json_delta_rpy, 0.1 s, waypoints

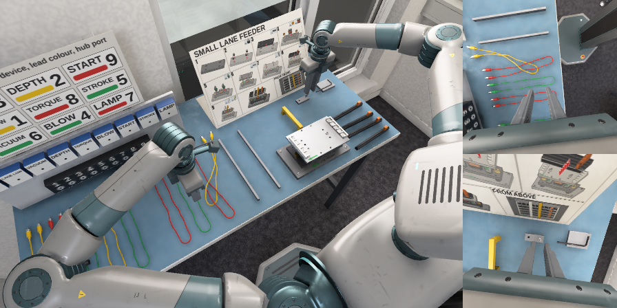R 676 -359 924, -1 1 -100, 0 -100 -1, 22. L 450 277 1039, 0 0 -100, -100 0 0, 32. Base. Camera 96 315 1775, 47 -23 -85, -50 -87 -4

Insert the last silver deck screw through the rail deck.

{"right": {"position": {"x": -1.0, "y": -0.4, "z": -7.1}, "rotation": {"roll": 0.0, "pitch": -0.2, "yaw": -0.6}}, "left": {"position": {"x": 0.1, "y": -0.4, "z": -0.4}, "grip": 0.26}, "base": {"forward": 0.8, "left": 0.7, "turn_left": 0.0}}
